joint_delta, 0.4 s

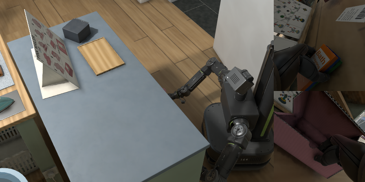R joints 9 71 -49 105 -25 -26 98, 483 -352 80, 39 4 -92, 92 5 39, 0, tips 13 34 104, 20 44 105, 6 44 105, -8 36 47, -18 35 42. L joints 60 55 -110 108 11 -33 70, 426 179 18, 0 0 -100, -87 50 0, 46, tips 14 -8 105, 18 -68 106, 3 -67 106, -10 -67 102, -23 -66 92. Torso joints 22. Base. Camera 598 1286 2089, 4 -66 -75, -100 -1 -5

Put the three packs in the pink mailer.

R498499502499497501502500t504524488i496484492m498484490r500500500l500500500 L535521491540537483477485t500482497i500511499m501508498r500502500l500501500 B500500500
